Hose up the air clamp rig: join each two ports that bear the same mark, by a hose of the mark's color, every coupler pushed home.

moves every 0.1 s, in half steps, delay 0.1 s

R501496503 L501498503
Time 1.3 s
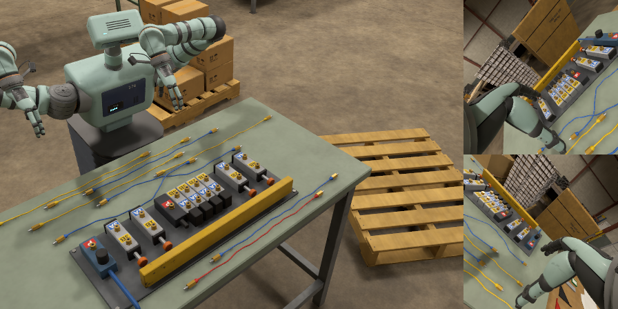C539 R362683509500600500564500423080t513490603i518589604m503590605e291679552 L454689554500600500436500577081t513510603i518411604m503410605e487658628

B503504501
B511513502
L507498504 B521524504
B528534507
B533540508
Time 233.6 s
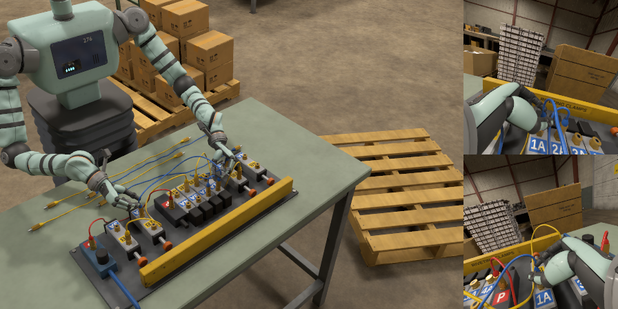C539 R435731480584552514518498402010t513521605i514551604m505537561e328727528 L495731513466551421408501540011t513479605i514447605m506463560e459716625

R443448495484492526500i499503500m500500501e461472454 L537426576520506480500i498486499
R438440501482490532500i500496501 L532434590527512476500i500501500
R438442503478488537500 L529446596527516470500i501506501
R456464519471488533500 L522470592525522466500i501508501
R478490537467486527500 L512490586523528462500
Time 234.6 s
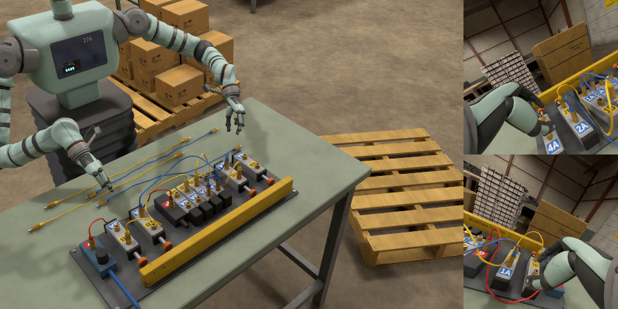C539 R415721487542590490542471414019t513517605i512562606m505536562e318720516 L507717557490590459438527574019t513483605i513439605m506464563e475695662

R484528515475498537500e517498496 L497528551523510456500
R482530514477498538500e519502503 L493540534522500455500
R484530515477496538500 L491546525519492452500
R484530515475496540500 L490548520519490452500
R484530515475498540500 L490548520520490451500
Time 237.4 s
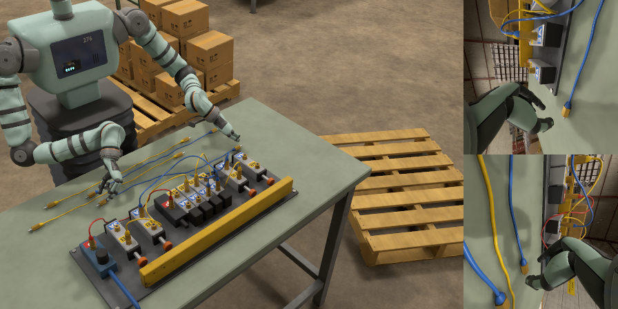C539 R402749506451571449573501431019t513517605i512562606m505536562e335728531 L508741578548580535438502579011t513477604i513444605m506464562e457720651

L501398496461486532500e508498464
L494424471458484532500e506498449
L490454442458484532500
L487478419459486531500
L483494405458486532500
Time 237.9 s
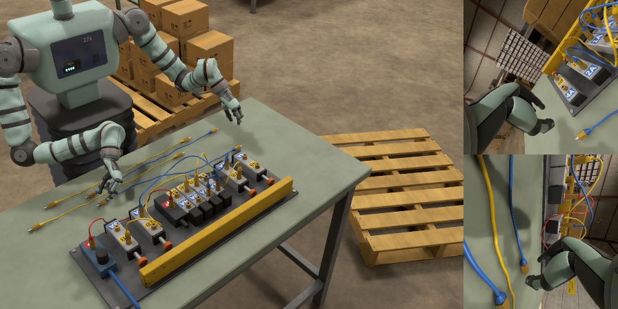C539 R403749506451571449573501431019t513517605i512562606m505536562e335728531 L507720571517599504426510567013t513479604i513443606m506464562e457720640

L483500402458484532500
L482500400458484532500
L480502402458486532500
L480504402456486531500
L482504400456484531500e485496463
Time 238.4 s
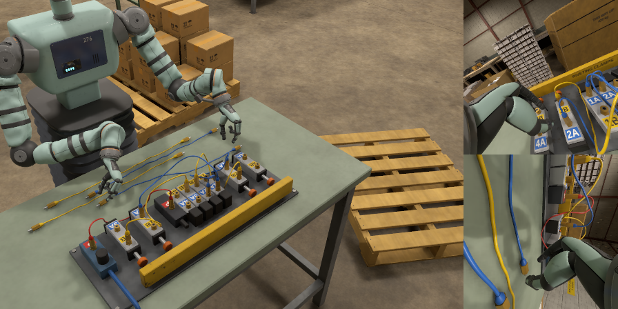C539 R402749506451571449573501431019t513517605i512562606m505536562e335728532 L502719542487593465415507552013t513479604i513443606m506464562e453720622

L480508402459486531500e496492472
L478524413469490523500e502490483
L478536426478492513500e507490490
L482536449e508492494
L484530470496498502500e504496493
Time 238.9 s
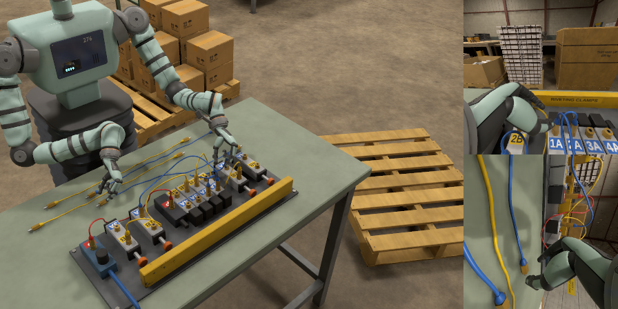C539 R402749506451571449573501431019t513517605i512562606m505536562e335728532 L496724516472572436408500540013t513479604i513443606m506464562e452717614

L491516486
hold
hold
hold
hold
L499504501488500505500t500495500i501506500
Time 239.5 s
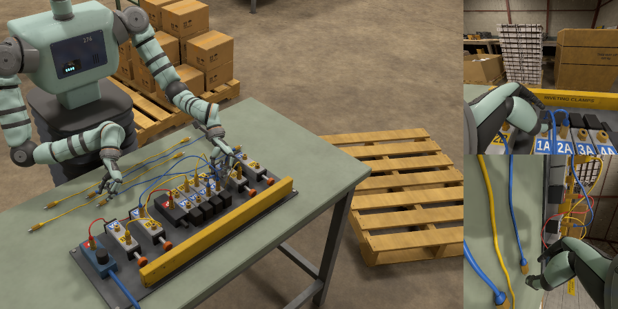C539 R402749506451571449573501431019t513517605i512562606m505536562e335728532 L495728511472570435408500539013t513479604i513443606m506464562e452717613

L500510500475500510500
L500508503471500512500i501506499
L500506503474500511500t499496500i500506499
L500502503483500507500i500505500
Lt500497500
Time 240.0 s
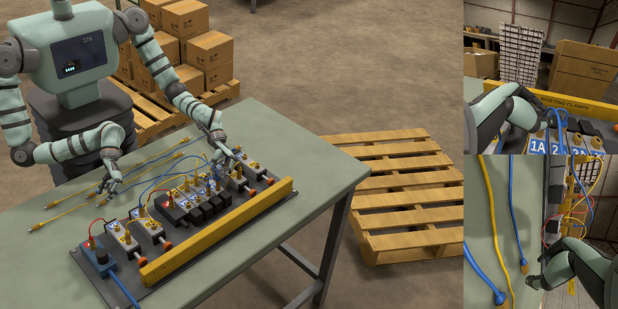C539 R402749506451571449573501431019t513517605i512562606m505536562e335728532 L495730511467554423408500539005t513474604i514450605m506464562e450720617

Lt500496500i500504500
Lt500496500i501505500
L497500500t500496500i501505499
L499504501t500496500i501505499
L499504501t500495500i501506498
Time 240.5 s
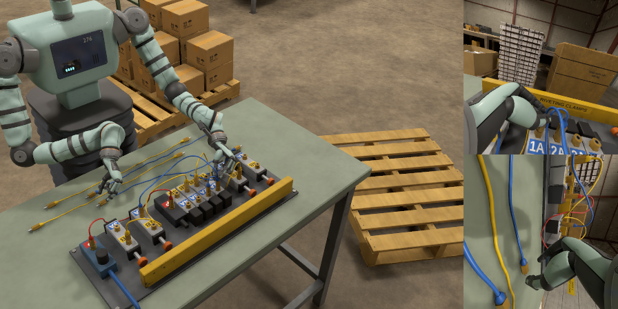C539 R402749506451571449573501431019t513517605i512562606m505536562e335728532 L495731511466551421408500539000t513470605i514455606m506464562e450720618

L499504501t500496498
L500504500t501489496i502513496m500500498
L501504501t501482493i503519492m500500497
Lt501481492i503519491
Lt501482493i502517492m500500497
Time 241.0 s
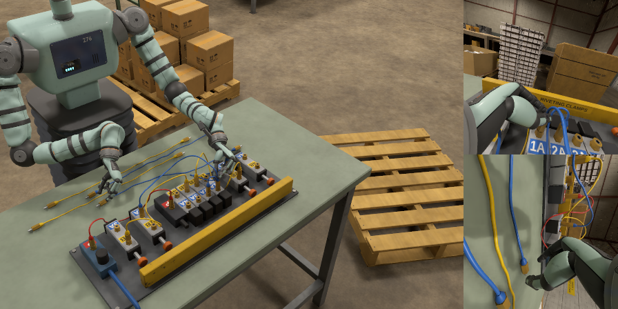C539 R402749506451571449573501431019t513517605i512562606m505536562e335728531 L495731511466551421408501539000t514469605i515458605m506464561e450720618

Lt500487496i501511496m500500497
Lt500492498i501506498
Lm500499498
Li501507497m500499500
Lt500491497
L500504500i501508497m500500501
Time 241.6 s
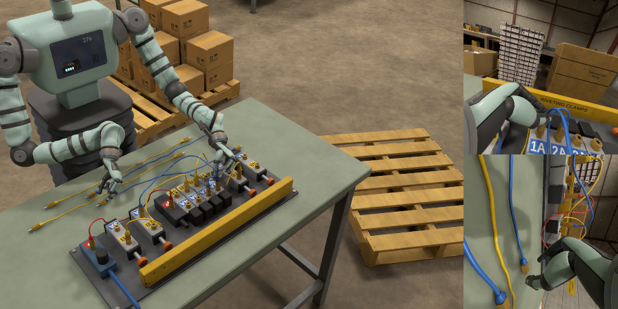C539 R402749506451571449573501431019t513517605i512562606m505536562e335728531 L495731511466551421408500539000t514469605i515458605m506463557e450720618

Lt500490497
L501510501t500489496i502510496
L501516501t500488496i501511496
L500522503t500487495i501512495m500500499
L500528503t500486495i502513495
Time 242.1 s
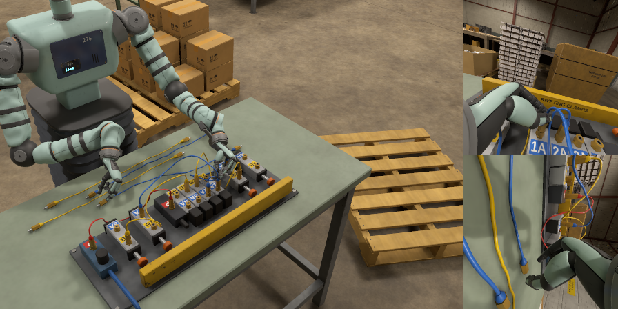C539 R402749506451571449573501431019t513517605i512562606m505536562e335728531 L496732511466551421408501539000t514469605i514458605m506463558e451719618

L502534504t501484494i503513494
L502538504t500483494i502514494m500500499
L501534501t497482494i501517493m500500498
Lt495481493i503520491
L499526499
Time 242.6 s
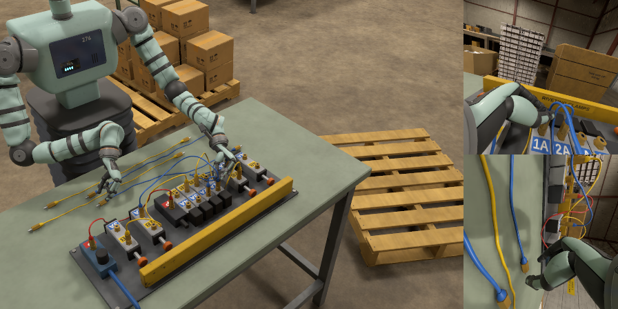C539 R402749506451571449573500431019t513517605i512562606m505536562e335728531 L496734512467550420408501539000t521470605i516456606m506463556e451720618

Lt494478492i503521490m500500499
L499524499i503521490
L500510500503500500500t495486495i502513494m500500501
L499490499499500499500t493502499i500496499m500500505
L500486500t491512500i498484500m500500508
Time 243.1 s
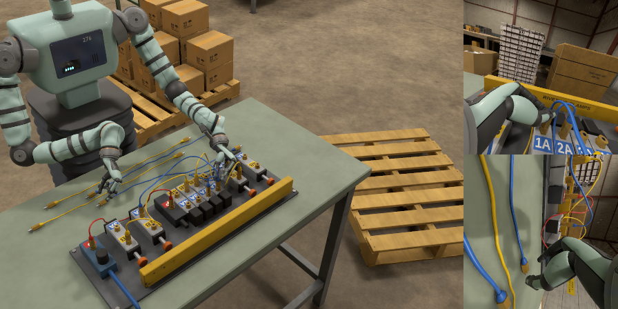C539 R402749506451571449573501431019t513517605i512562606m505536562e335728531 L496734512467550420408502539000t524470605i518456606m506463555e451720619

L500486506t490513499i494481499m500501506
L502480515t491512499m500500504
L506472527t495505500i498494500
R497496503 L514460545t499501500
L522450560
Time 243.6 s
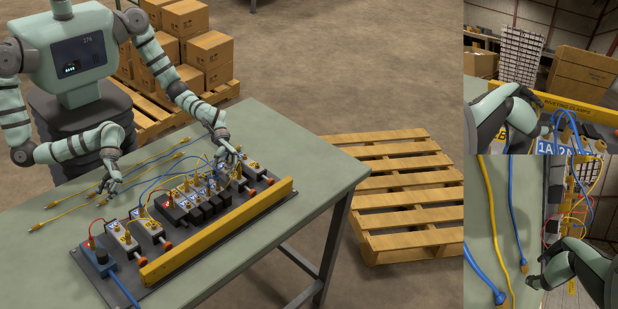C539 R402749506451571449573501431019t513517605i512562606m505536562e335728532 L498729516467550420408502539020t512484604i512438605m506463562e451721621

L523450558i500501500
L518454551
L513462539
L510474528
L502484515
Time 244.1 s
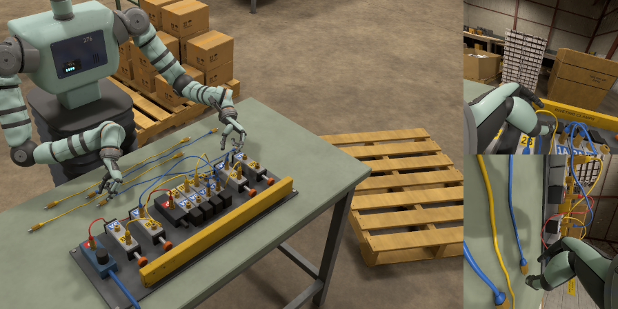C539 R402749506451571449573501431019t513517605i512562606m505536562e335728532 L504717530467550420408502539019t512483604i512439605m506463563e457720632

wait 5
L497496500
hold
hold
L496496513507504490500
L497496530514510478500
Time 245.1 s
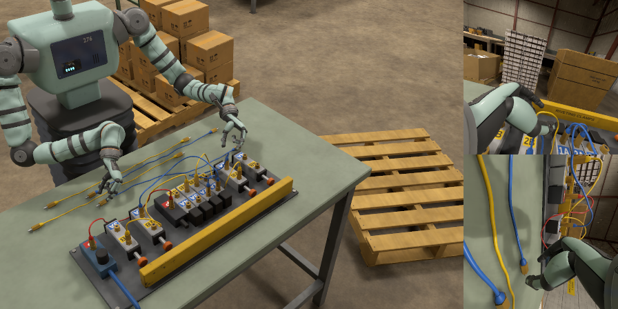C539 R402749506451571449573501431019t513517605i512562606m505536562e335728532 L504716531467551420408503540019t512483604i512439605m506463563e457719633

L498498544520516469500
L497498554523520462500
L497496557526522459500
L496498558527522457500
L496498558527522457500
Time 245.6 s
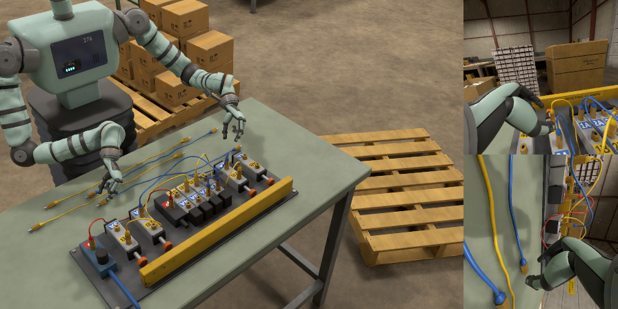C539 R402749506451571449573501431019t513517605i512562606m505536562e335728532 L504717545477576439421522557019t512483604i512439605m506463563e463715646

L496498558526522459500
L497500557526522456500
L496504555526520456500
L494516551529510459500e492494539
R497498500500500497500 L493532547530500457500
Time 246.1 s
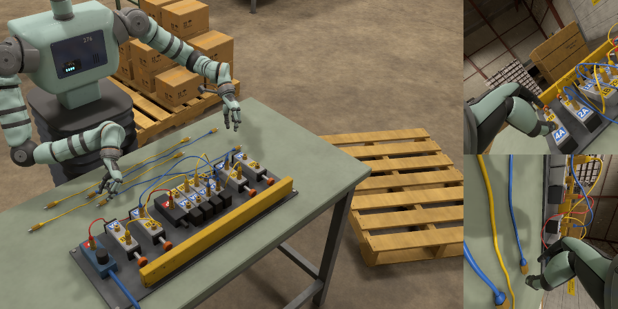C539 R403749506451571449573501431019t513517605i512562606m505536562e335728532 L505719562504593463446533577019t512483604i512439605m506463563e466708661

L495546541530490457500
L495556536530484457500
L496558534530482457500
L496558531532482459500
L498558523539484468500
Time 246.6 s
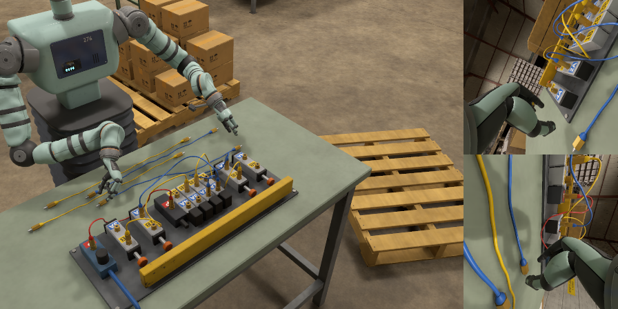C539 R402749506452571449573500431019t513517605i512562606m505536562e334728531 L506734574545589494450531581019t513483604i512439605m506463563e457716666

L502554513546484479500
L504544504547486486500
L507534498545490492500
L505526497535492497500
R497498500 L501518499527494497500
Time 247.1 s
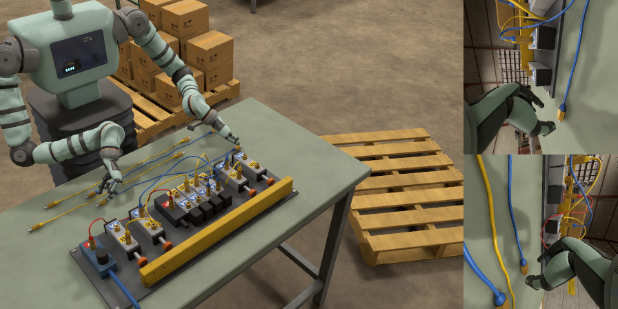C539 R403749506452571449573500431019t513517605i512562606m505536562e334728531 L508747578557575534443505582019t513483604i512439605m506463563e453722655

L500508500
hold
L497498500500500500500
hold
L497496500
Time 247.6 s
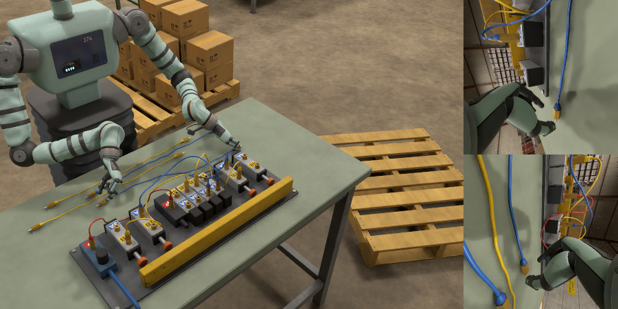C539 R402749506452571449573500431019t513517605i512562606m505536562e334728531 L508749578557571542442499581019t513483604i512439605m506463563e453723650

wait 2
R496514502500498500500t500503500i501496500 L499514501500494500500t500497500i500503500
R494528500499496501500t500506500i501494500e491494484 L501528501501488499500t500495500i500506500
R496528499i500494500 L500526500
R497520500t500506500i500494500 L499518499500498500500t500496500i500506500
Rt500505500i500494500 L497510500t500496500i501506500
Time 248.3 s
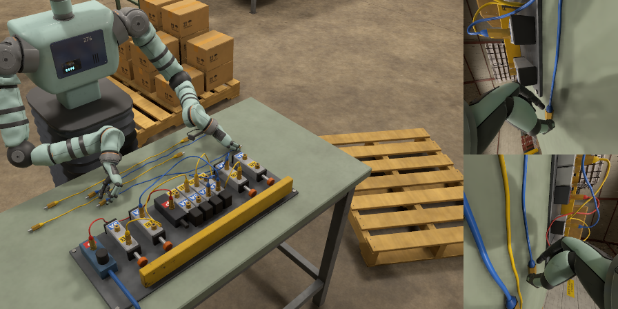C539 R402754506452571448574500433012t513522605i513557606m505536562e333727529 L509754578555570545437498578013t513479604i512443606m506463563e451724648

R499500501t499505500i500494500 Lt500496500i501506500
R499500501t500505500i500493500 Lt500496500i501507500
Rt500506500i501493500 Lt500496500i501508499
Rt501505499i501493498 Lt500496500i501508499
Rt501511496i502488495m500500498 Lt500497499i501507498
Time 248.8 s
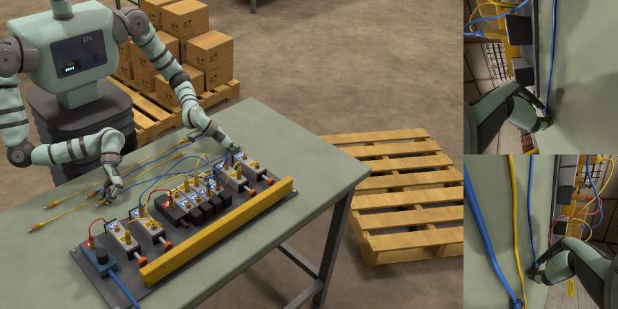C539 R402755506452571448574500433005t512526605i513552607m505536562e333727529 L508755578555571545437499578006t513475605i513448606m506463563e451724647

Rt502516493i503482492m500500497 Lt501491497i502512496m500500498
R497500500t502517493 Lt501485495i503518493m500500497
Rt502517494i503482493m500500497 Lt501483494i503518493
Rm500500497 Lm500500497
R499494501503500500500 L496498504499498501500m500500497
